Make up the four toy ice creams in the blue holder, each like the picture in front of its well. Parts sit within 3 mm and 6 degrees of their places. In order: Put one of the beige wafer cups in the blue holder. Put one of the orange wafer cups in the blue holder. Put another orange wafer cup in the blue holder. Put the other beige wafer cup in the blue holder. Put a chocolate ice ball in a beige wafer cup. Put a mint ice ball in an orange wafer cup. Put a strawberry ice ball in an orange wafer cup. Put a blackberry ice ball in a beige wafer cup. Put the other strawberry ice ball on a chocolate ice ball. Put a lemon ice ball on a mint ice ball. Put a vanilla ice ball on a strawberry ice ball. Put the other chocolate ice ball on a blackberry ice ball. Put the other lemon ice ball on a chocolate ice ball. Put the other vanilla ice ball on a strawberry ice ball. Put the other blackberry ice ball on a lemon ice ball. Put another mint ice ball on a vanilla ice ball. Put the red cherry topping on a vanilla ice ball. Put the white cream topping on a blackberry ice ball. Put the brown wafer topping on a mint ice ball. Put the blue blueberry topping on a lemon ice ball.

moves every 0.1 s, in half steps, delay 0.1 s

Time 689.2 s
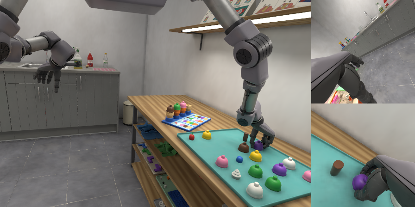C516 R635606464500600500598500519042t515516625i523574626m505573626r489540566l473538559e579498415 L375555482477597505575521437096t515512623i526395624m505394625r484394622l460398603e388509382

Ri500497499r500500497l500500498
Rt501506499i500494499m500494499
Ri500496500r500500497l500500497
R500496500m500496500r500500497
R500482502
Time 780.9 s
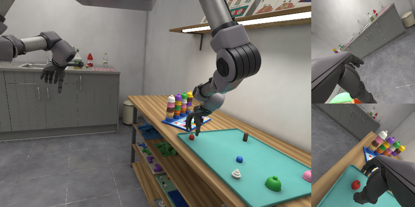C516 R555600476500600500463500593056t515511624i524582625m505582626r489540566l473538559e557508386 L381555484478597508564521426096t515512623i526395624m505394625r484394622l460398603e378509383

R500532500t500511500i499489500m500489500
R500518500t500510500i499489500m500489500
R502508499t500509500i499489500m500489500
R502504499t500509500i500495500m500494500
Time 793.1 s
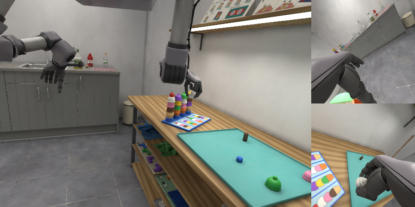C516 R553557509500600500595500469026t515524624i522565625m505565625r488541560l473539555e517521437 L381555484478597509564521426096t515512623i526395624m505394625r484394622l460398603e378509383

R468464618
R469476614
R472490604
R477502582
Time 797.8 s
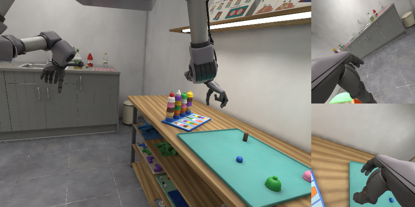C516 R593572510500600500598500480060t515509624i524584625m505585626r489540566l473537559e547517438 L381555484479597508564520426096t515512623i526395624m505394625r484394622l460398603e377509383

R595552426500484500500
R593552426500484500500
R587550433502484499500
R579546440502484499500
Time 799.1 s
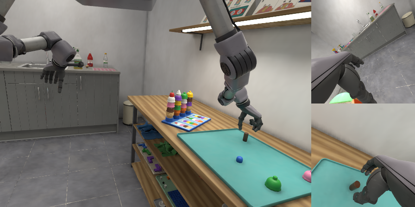C516 R628592483500600500600500502060t515509624i524584625m505585626r489540566l473537559e569508416 L381555484478597508564521426096t515512623i526395624m505394625r484394622l460398603e378509383

R500526500t500504500i500497500m500496500
R498550501t500508500i499493500m500493500
R497554503t500510500i499490500m500490500
R499548503t500511500i499489500m500489500
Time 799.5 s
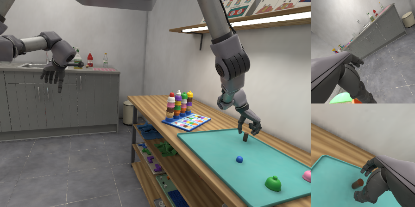C516 R628599483500600500600500502050t515514624i523580625m505579626r489540566l473537559e566510419 L381555484478597508564521426096t515512623i526395624m505394625r484394622l460398603e378509383

R500532500t500510500i499489500m500489500
R499518498t500510500i499489500m500489500
R499508498t500510500i499489500m500489500
R500504500t500509500i499494500m500494500
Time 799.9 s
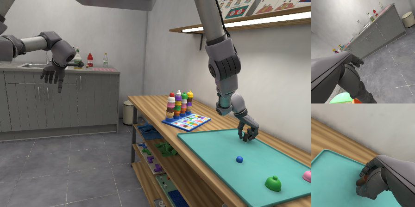C516 R628605483500600500600500502024t515527624i522566626m505565626r489540566l473537559e563512426 L381555484478597508564521426096t515512623i526395624m505394625r484394622l460398603e378509383

Rt500503500i500495500m500495500
Rt500501499i500497499m500498499
Rt500503498m500497498r500500497l500501498
Rt501507498i500496498m500496498l500500497
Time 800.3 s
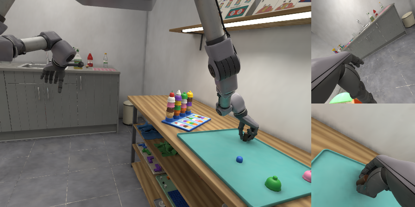C516 R628605483500600500600500502017t515529625i522561626m505561626r489540566l473537559e562512427 L381555484478597508564521426096t515512623i526395624m505394625r484394622l460398603e378509383

Ri500496499m500497499r500500497
Rr500500497l500500498
R500498500
R499484503
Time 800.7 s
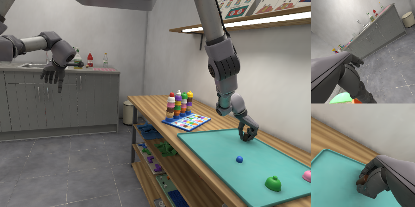C516 R628605483500600500600500502016t515530624i522561625m505560625r489540562l473537556e562512427 L381555484478597508564521426096t515512623i526395624m505394625r484394622l460398603e378509383

R492468509501498502500r500501499l500501499
R474452530501494502500
R454442551500492500500
R434436573500492500500
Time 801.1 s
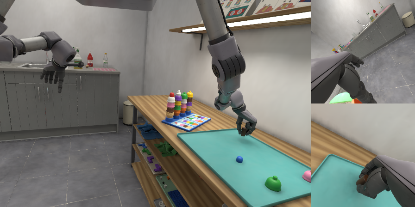C516 R624597487500600500600500505016t515530624i522561626m505560625r488541560l473539555e564511422 L381555484478597508564521426096t515512623i526395624m505394625r484394622l460398603e378509383

R423436583500490500500
R420436588500488500500
R422438588498490501500
R421440590498490501500
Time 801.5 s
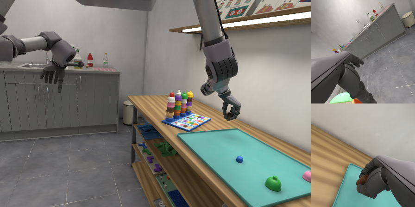C516 R607583505500600500599500513016t515530624i522561626m505560625r488541560l473539555e560514424 L381555484478597508564521426096t515512623i526395624m505394625r484394622l460398603e378509383

R421442590500488500500
R418442589501488502500
R417440591501488502500
R419444591500488500500
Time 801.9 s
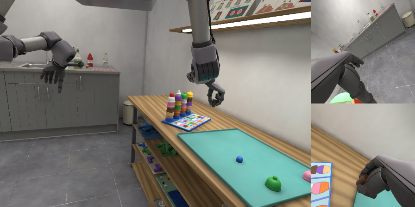C516 R592572522500600500598500520016t515530624i522561626m505560625r488541560l473539555e549516437 L381555484478597508564521426096t515512623i526395624m505394625r484394622l460398603e378509383

R416444594500488500500
R417446591500490500500
R417446591500490500500
R421452586500488500500
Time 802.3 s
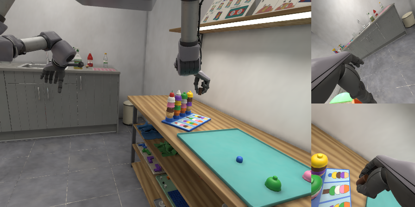C516 R574560542500600500596500528016t515530624i522561626m505560625r488541560l473539555e535514454 L381555484478597508564521426096t515512623i526395624m505394625r484394622l460398603e378509383

R426456582501488502500
R443470564501492502500
R457480548502494499500
R472496529
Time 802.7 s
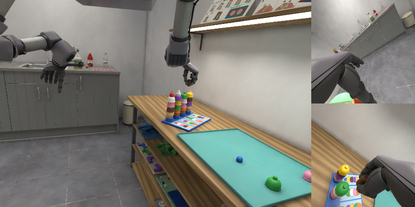C516 R558550560500600500593500536016t515530624i522561626m505560625r488541560l473539555e524507469 L381555484478597509564521426096t515512623i526395624m505394625r484394622l460398603e378509383

R482504517500498500500
R492506509
R497504505
hold
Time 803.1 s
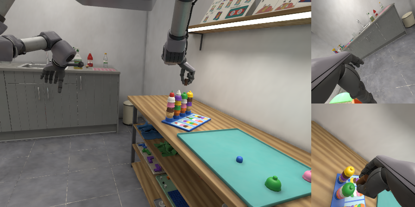C516 R554550564500600500593500537016t515530624i522561626m505560625r488541560l473539555e521504473 L381555484478597508564521426096t515512623i526395624m505394625r484394622l460398603e378509383

hold
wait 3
R500522500
R498544501
R498548501
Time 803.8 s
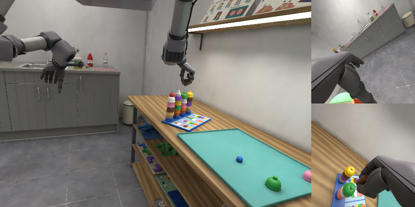C516 R554552564500600500593500537016t515530624i522561626m505560625r488541560l473539555e521504474 L381555484478597508564521426096t515512623i526395624m505394625r484394622l460398603e378509383

R499540503
R501528502
R500522500
R499518498
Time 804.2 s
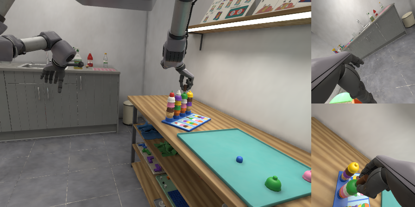C516 R554561564500600500593500537016t515530624i522561626m505560625r488541560l473539555e520503474 L381555484478597508564521426096t515512623i526395624m505394625r484394622l460398603e378509383

R500514500
R500512500
R500506500
hold
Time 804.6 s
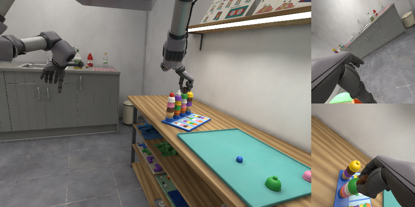C516 R554564564500600500593500537016t515530624i522561626m505560625r488541560l473539555e520503475 L381555484478597508564521426096t515512623i526395624m505394625r484394622l460398603e378509383

R500502500
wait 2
Rt500504499m500498500
R500504500t500501500i500499500m500499500
Rt500499500i500501500m500501500
hold
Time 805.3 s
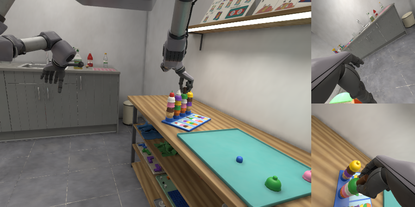C516 R554565564500600500593500537016t515529624i522561626m505560626r488541560l473539555e521503475 L381555484478597508564521426096t515512623i526395624m505394625r484394622l460398603e378509383

R499498498t500499500i500501500m500502500
R500488500i500501500
R500470500t500497500i500503500m500503500
R503454495t500494500i501508500m500508500r500500502l500500501
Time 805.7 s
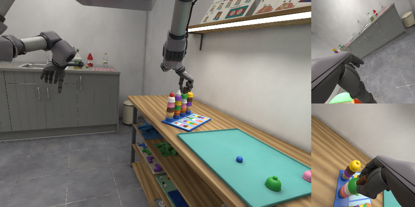C516 R554564564500600500593500537019t515528624i522563626m505562626r488541560l473539555e520503475 L381555484478597508564521426096t515512623i526395624m505394625r484394622l460398603e378509383

R509444476t500491500i501510500m500511500r500499504l500499503
R516446448t500489500i501511500m500512500r500499504l500499504
R529470412t500489500i501511500m500511500r500499503
R539498383t500489500i501511500m500511500r500500502l500500502
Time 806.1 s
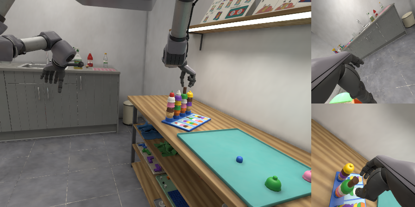C516 R556553559500600500593500537039t515519624i523573626m505573626r489540563l473538557e522508468 L381555484478597508564521426096t515512623i526395624m505394625r484394622l460398603e378509383

R543522371t500490500i501510500m500510500
R542534370t500494500r500500501
R542540374t500498500
R544542373
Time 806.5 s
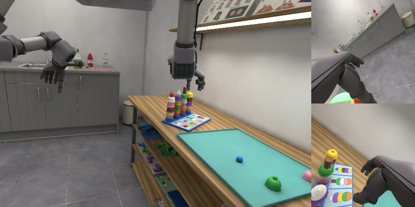C516 R564555533500600500593500537064t515507625i524586626m505586626r489540565l473538559e530519443 L381555484478597508564520426096t515512623i526395624m505394625r484394622l460398603e378509383

R542542376
R542542374
R541542376
R541544376
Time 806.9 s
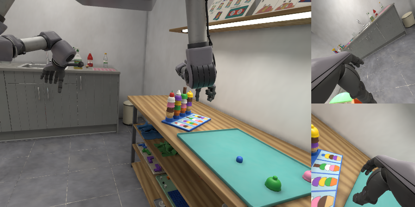C516 R573565505500600500593500537065t515507625i524586626m505586626r489540566l473538559e542520414 L381555484478597508564520426096t515512623i526395624m505394625r484394622l460398603e377509383

R541546376
R539546379
R539546379
R539546379
